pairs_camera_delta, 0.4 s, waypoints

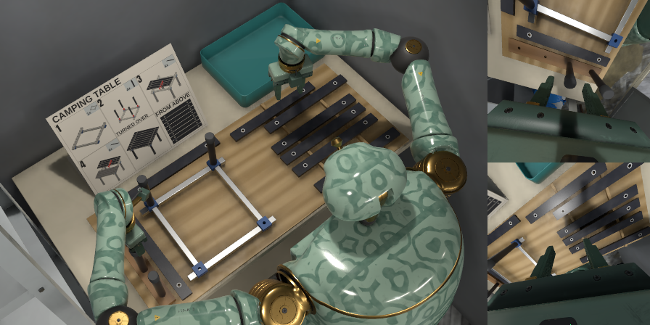R 127 -199 1628, 2 50 87, 94 -30 15, 55. L -282 203 1464, 4 50 87, 68 62 -39, 55. Base. Camera 1557, -3 -50 -86

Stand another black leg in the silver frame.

R: position x=+57 y=-27 z=+14 rotation rx=-0.8 ry=-10.4 rz=-18.1 | L: position x=+0 y=+8 z=+4 rotation rx=-0.4 ry=-1.2 rz=-2.0 | base forward=+0 left=+0 turn_left=+0.0
